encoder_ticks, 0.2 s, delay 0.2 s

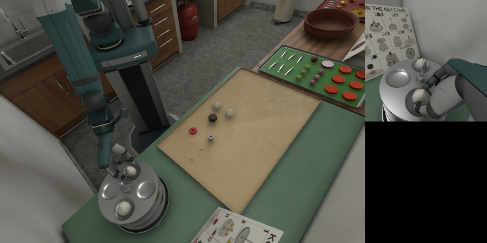R joints 2 37 117 -20 44, 644 10 166, 29 40 -87, 81 -59 0, 14, tips 16 27 124, 15 67 125, 6 44 63. Torso joints 731. Camera 931 201 705, -61 3 -79, 23 96 -14
2075,2473,3375,1818,2546,14,16,27,124,15,67,125,6,44,63,731

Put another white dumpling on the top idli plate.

2074,2479,3374,1814,2546,0,16,36,122,17,58,123,6,45,63,731
